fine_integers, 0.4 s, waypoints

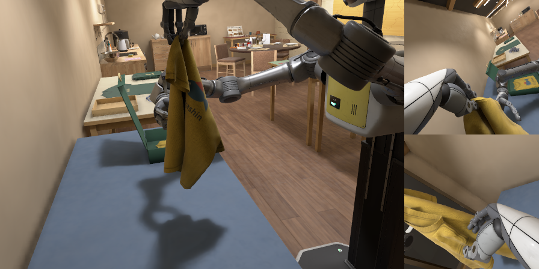R 698 -32 352, -62 78 -5, 77 60 -20, 39, tips 14 23 134, 25 79 135, 7 78 135, -11 79 132. L 699 39 587, 18 -29 -94, -50 79 -34, 0, tips 17 -43 135, 27 -55 136, 8 -53 136, -11 -51 132. Base. Camera 833 927 649, -19 -91 -36, -97 22 -7
69815,-3218,35243,-8596,-14068,-5396,3897,1414,2337,13367,2465,7869,13544,694,7840,13536,-1108,7941,13164,69940,3912,58666,-8347,28861,-5070,0,1724,-4295,13470,2677,-5495,13601,770,-5271,13602,-1103,-5146,13157,0,0,0

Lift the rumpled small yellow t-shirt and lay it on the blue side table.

67550,-763,35072,-8615,-14068,-5408,3970,1387,2272,13373,2463,7909,13550,703,7867,13544,-1112,7924,13162,69963,3905,58706,-8336,28864,-5070,0,2420,-8876,10773,1689,-2691,12095,454,-3757,12704,-1104,-5139,13157,0,-9,-5
